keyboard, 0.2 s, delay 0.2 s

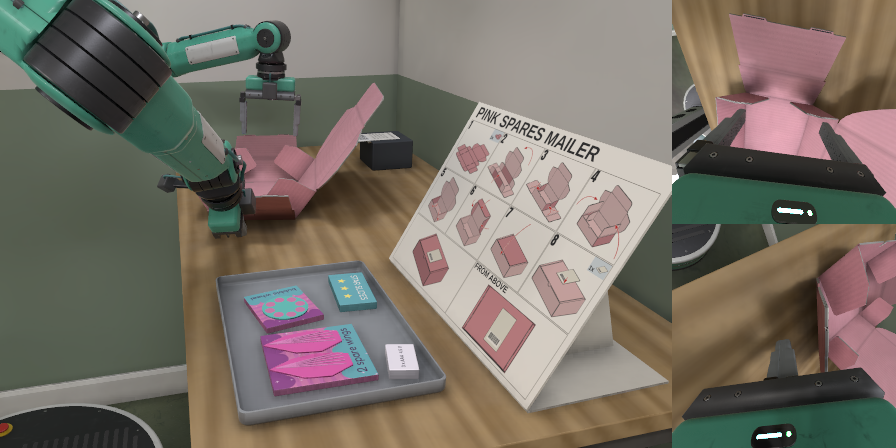R -176 403 1019, 8 75 65, -2 -66 76, 0. L -157 305 1409, -6 100 0, 100 6 3, 110. Base. Camera 436, 0 36 93, 100 0 0

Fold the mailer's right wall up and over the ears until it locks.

R> d1 r4 w2 L> a1 f5
